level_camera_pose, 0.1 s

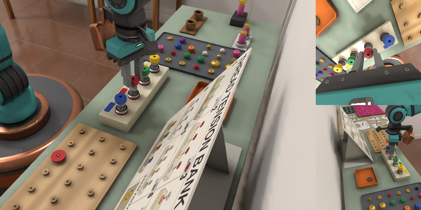R -52 444 578, 0 100 0, -69 0 -73, 28. Camera 536, 2 68 73, 100 -2 0
R487611394500600500431500427028

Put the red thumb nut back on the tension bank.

R487613394500600500431500428022
